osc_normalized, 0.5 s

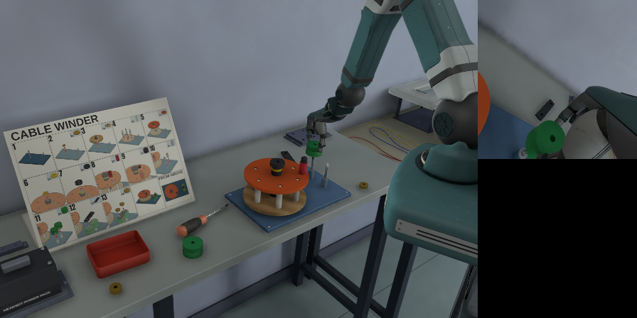R 451 -281 137, 0 0 -100, 79 -61 0, 30, tips 15 15 124, 15 75 125, 6 45 63. Base. Camera 41 937 787, 42 -76 -49, -86 -50 3

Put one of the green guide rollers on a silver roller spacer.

[0.000, 0.005, -0.047, 0.000, 0.016, -0.003, 0.70, 0.000, 0.000, 0.000, 0.000, 0.000, 0.000, 0.000, 0.000, 0.000, 0.000, 0.000, 0.000]
